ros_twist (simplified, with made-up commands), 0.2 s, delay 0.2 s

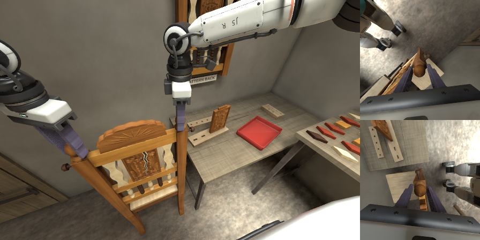R 478 -150 378, 0 0 -100, -96 27 0, 48. L 467 181 379, 0 0 -100, 55 84 0, 48. Base. Head -20 41. Camera 149 -29 697, 70 -26 -66, -34 -94 0

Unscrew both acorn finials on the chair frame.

right_twist: {linear: {x: 0.000, y: 0.000, z: 0.000}, angular: {x: 0.00, y: 0.00, z: 0.00}}
right_gripper: {position: 0.024}
left_twist: {linear: {x: 0.000, y: 0.000, z: 0.000}, angular: {x: 0.00, y: 0.00, z: 0.00}}
left_gripper: {position: 0.024}
cmd_vel: {linear: {x: 0.000, y: 0.000}, angular: {z: 0.00}}
head: {pan: 0.00, tilt: 0.00}
